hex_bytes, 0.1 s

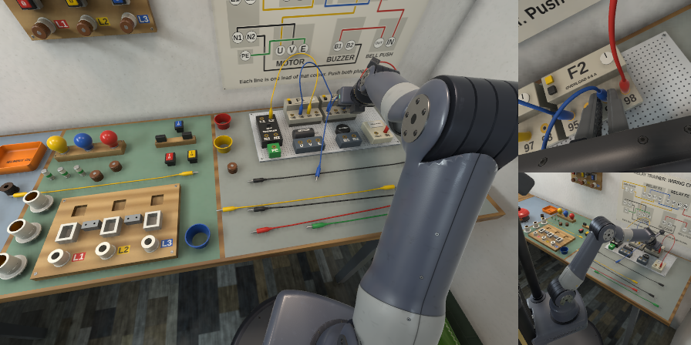R 289 480 659, 2 76 65, 100 0 -2, 10. Base. Head 20 52. Camera 545, 0 79 62, 100 0 0

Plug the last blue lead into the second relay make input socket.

7CE7FF839800800800FFF800800800800800
